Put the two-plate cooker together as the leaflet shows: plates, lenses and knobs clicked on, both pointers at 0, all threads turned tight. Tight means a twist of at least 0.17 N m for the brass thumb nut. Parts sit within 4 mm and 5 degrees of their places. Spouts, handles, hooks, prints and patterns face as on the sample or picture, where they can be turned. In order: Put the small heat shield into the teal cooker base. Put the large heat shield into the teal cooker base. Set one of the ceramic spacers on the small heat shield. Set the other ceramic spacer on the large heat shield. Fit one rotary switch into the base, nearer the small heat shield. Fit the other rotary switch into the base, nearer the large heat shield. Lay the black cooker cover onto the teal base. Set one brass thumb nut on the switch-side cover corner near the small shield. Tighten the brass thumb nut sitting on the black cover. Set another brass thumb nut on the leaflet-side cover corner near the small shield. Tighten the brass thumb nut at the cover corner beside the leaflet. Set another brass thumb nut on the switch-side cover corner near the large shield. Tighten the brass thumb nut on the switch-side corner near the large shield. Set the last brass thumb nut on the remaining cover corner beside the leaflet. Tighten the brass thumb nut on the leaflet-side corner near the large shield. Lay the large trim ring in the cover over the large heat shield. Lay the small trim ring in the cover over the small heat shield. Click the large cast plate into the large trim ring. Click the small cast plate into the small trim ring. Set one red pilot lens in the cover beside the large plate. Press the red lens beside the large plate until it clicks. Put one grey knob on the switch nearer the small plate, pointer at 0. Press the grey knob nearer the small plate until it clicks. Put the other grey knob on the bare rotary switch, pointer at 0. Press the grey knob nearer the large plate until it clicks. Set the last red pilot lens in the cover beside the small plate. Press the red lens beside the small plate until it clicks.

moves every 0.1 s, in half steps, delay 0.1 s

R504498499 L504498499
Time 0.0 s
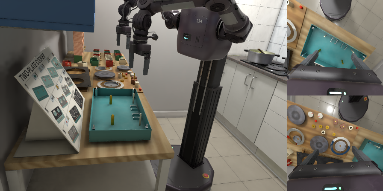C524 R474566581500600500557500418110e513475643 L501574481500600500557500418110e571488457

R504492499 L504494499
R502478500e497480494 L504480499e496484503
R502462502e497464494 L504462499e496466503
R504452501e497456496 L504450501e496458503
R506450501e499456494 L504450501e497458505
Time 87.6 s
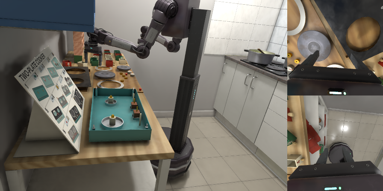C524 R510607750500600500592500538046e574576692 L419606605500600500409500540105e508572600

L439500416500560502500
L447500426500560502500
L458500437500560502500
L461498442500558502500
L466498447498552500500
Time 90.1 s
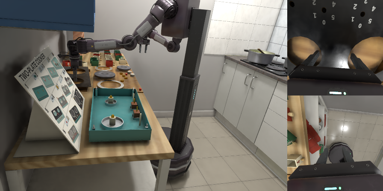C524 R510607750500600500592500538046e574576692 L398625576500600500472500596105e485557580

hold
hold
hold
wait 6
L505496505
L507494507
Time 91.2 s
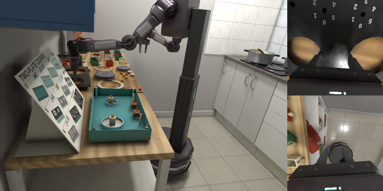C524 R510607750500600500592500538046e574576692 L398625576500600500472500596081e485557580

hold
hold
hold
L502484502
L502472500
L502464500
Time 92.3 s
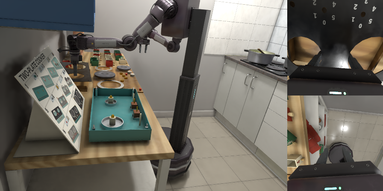C524 R510607750500600500592500538046e574576692 L398616577501600501472500596081e485558583

L502468500
L502470500
L504480501
hold
hold
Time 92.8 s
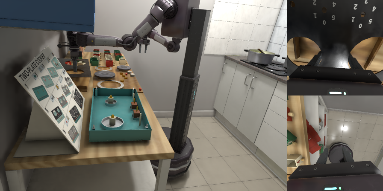C524 R510607750500600500592500538046e574576692 L398609576501600501472500596081e484558585

hold
L502478502498500502500
L507462503
L526456507500494502500
L552462508500488502500e534530540
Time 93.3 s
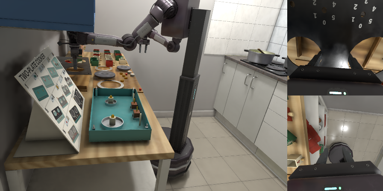C524 R510607750500600500592500538046e574576692 L399605577500600500471500596081e485558586

L581476511500484500500e558546550
L603488509500480500500e573548553
L613496497500476500500
L613498483500476498500
L605498464500476498500e573528521
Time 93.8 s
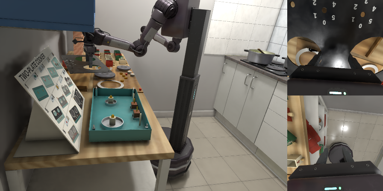C524 R510607750500600500592500538046e574576692 L424601577499600501453499588081e502569600

L596498447498476500500e571526501
L589498432498478500500e560520493
L584496425500480500500e545512491
L579496420500482500500e533508492
L576496418498482500500
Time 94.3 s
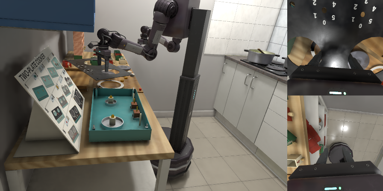C524 R510607750500600500592500538046e574576692 L448601560500600501436499577081e519575603

L574496419498482500500
L574496417498482500500
L576496418498480500500
L573496425498482500500
L546496455498488500500
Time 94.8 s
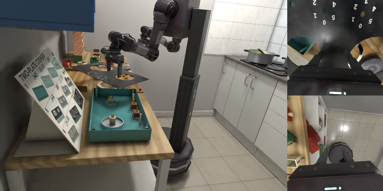C524 R510607750500600500592500538046e574576693 L468601538500600501423499564081e523576602

L517496485
L502496500
hold
hold
hold
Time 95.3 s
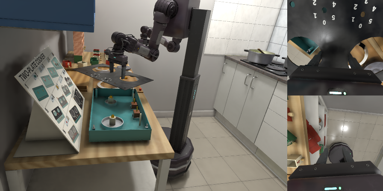C524 R510607750500600500592500538046e574576693 L472601534500600500421500561081e523576601

L502496500
L502496498
hold
hold
hold
L540496472500492500500
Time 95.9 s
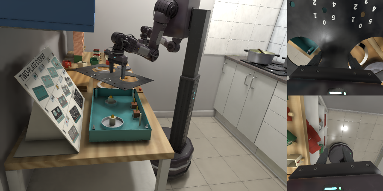C524 R510607750500600500592500538046e574576693 L472601534500600500421500561081e523576600

L579496444500482500500
L596494437498472502500
L595494443498470502500
L586496449498468500500
L568496453498464498500
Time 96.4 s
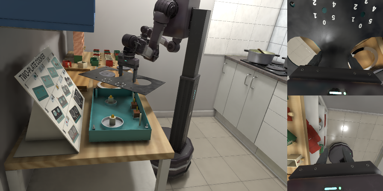C524 R510607750500600500592500538046e574576693 L490601521499600501411499546081e522576598

L547496457498462498500
L530496464498462500500
L516496468498464500500
L509494472500464500500
L503494475500464500500
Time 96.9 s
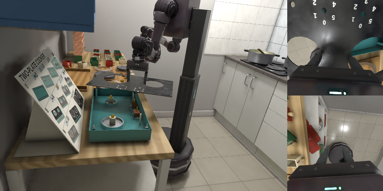C524 R510607750500600500592500538046e574576693 L501602510500600500401500512081e524577591

L502496477498466502500
L500496478496466501500
L498496478498466500500
L496494478498466500500
L496494478498464500500
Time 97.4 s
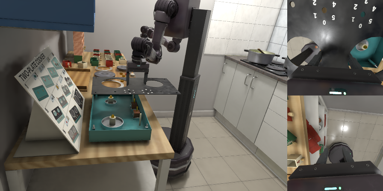C524 R510607750500600500592500538046e574576693 L501602503500600500403500477081e526577584

L494496479498464500500
L494496479498466500500
L494496479498466500500
L492496479500464500500
L490494478500464500500
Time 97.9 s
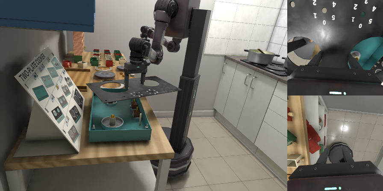C524 R510607750500600500592500538046e574576693 L498602497500600500417500445081e527576578

L490494478498464500500
L487496476498466500500
L485496474498466500500
L481494473498464500500
L478494472498464500500
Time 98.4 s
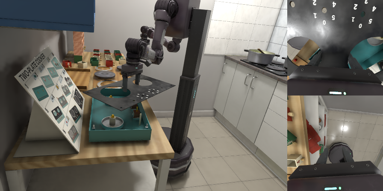C524 R510607750500600500592500538046e574576693 L494602490500600500441500419081e527574570

L476496472498466500500
L474496470498466500500
L474496468500464500500
L474494468500464500500
L472494469498466500500
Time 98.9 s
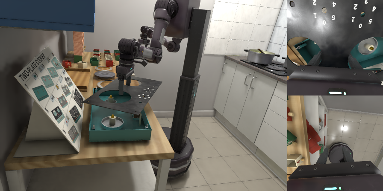C524 R510607750500600500592500538046e574576693 L487602482500600500474500403081e524570561

L472494469498466500500
L472494469498464500500
L472496469498466500500
L477500476500472500500
L485508483500480500500
